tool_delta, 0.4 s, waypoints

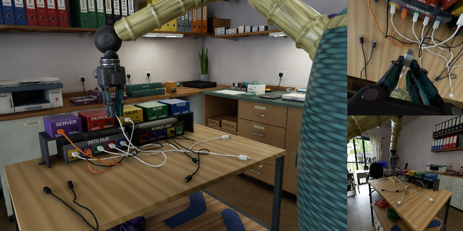R -204 181 873, 2 100 0, 80 -1 59, 17. Base. Camera 398, -1 23 97, 100 2 0

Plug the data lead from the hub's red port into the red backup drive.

R589492548501501500483 B500500500
